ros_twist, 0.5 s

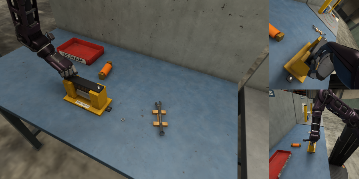R 154 -486 121, 0 -2 -100, -97 -23 0, 9, tips 13 23 90, 15 52 92, 5 37 53, -8 36 47, -19 35 43. Base. Camera -326 -208 573, 34 -60 -72, -84 -54 5

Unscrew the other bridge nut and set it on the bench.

twist: {linear: {x: 0.005, y: 0.003, z: 0.000}, angular: {x: 0.01, y: -0.02, z: -2.02}}
gripper: {position: 0.007}
thumb: {thumb_x: 0.003, thumb_y: 0.005, thumb_z: 0.002}
index: {index_x: 0.001, index_y: 0.002, index_z: 0.000}
middle: {middle_x: 0.000, middle_y: -0.001, middle_z: 0.017}
ring: {ring_x: 0.000, ring_y: -0.002, ring_z: 0.013}
little: {little_x: 0.001, little_y: -0.003, little_z: 0.010}
cmd_vel: {linear: {x: 0.000, y: 0.000}, angular: {z: 0.000}}
